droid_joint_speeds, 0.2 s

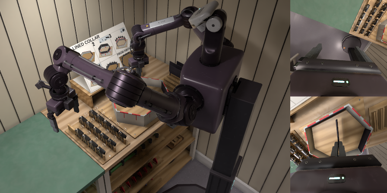R joints 98 44 -113 84 -73 7 -16, 538 -274 211, 0 0 -100, -55 -83 0, 2. L joints -20 139 20 94 -77 44 116, 471 394 466, 0 0 -100, 0 -100 0, 110. Torso joints 881. Base. Camera -194 960 1313, 36 -65 -67, -87 -49 0

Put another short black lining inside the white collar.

[-0.01, -0.84, -0.12, -0.49, 0.13, 0.24, 0.69, 1.00, 0.01, 0.00, 0.00, 0.00, -0.01, 0.01, -0.01, 0.00, -0.005, 0.000, 0.000, 0.00]
